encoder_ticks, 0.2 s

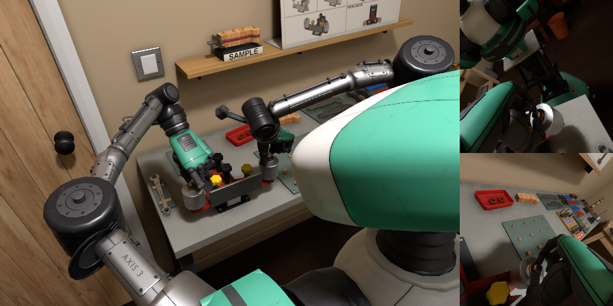R joints 129 24 -110 108 89 -103 136, 470 -89 127, 1 0 -100, 51 -86 0, 8, tips 17 31 106, 18 62 108, 7 45 63, -10 42 56, -22 41 51. L joints 109 28 -94 70 130 -114 -120, 479 129 131, 0 -1 -100, 98 18 0, 3, tips 18 -35 105, 18 -61 107, 7 -45 63, -10 -42 56, -22 -41 51. Torso joints 219. Base. Camera -24 263 627, 71 -34 -62, -46 -88 -5
3521,2319,799,3278,3058,877,3596,8,17,31,106,18,62,108,7,45,63,-10,42,56,-22,41,51,3292,2370,974,2850,3532,752,686,3,18,-35,105,18,-61,107,7,-45,63,-10,-42,56,-22,-41,51,219,0,0,2048

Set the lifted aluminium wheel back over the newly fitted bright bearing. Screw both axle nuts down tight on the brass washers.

3520,2316,798,3275,3060,876,3594,11,17,29,106,18,64,108,7,45,63,-10,41,56,-22,41,51,3292,2370,973,2852,3530,752,685,7,18,-32,106,18,-62,107,7,-45,63,-10,-42,56,-21,-41,51,219,0,0,2048
